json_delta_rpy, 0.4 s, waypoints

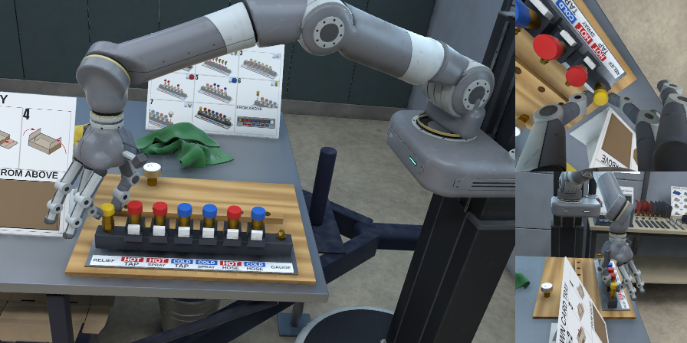R 810 112 114, 4 4 -100, 74 67 6, 22, tips 0 -25 176, 30 102 173, 0 21 177, -30 103 172. Camera 699 988 707, -18 -85 -49, -98 15 10

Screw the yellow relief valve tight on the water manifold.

{"arm": {"position": {"x": 0.5, "y": 1.6, "z": 1.2}, "rotation": {"roll": 0.0, "pitch": 0.0, "yaw": 18.0}, "grip": 0.19, "thumb": {"thumb_x": 0.0, "thumb_y": -3.0, "thumb_z": 0.2}, "index": {"index_x": 0.0, "index_y": 6.0, "index_z": -3.5}, "middle": {"middle_x": 0.0, "middle_y": 2.9, "middle_z": 0.1}, "ring": {"ring_x": 0.0, "ring_y": 5.0, "ring_z": -3.5}}}
